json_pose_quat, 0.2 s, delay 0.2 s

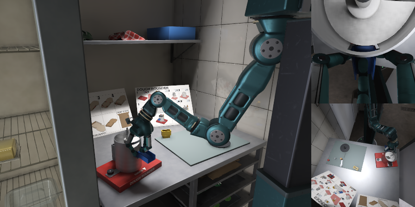R 290 385 138, 1 2 -100, 0 -100 -2, 29, tips 0 -30 151, 29 17 151, 4 -3 137. Base. Camera -501 547 601, 92 -26 -29, -27 -96 -1
{"arm": {"position": [0.290, 0.385, 0.138], "rotation": [0.008, -1.000, -0.002, -0.007], "gripper": 0.029, "thumb": [0.000, -0.030, 0.151], "index": [0.029, 0.017, 0.151], "middle": [0.004, -0.003, 0.137]}, "base": [0.000, 0.000, 0.000]}

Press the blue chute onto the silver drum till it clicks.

{"arm": {"position": [0.290, 0.384, 0.135], "rotation": [0.003, -1.000, -0.002, -0.002], "gripper": 0.030, "thumb": [0.000, -0.032, 0.151], "index": [0.030, 0.017, 0.151], "middle": [0.003, -0.002, 0.138]}}
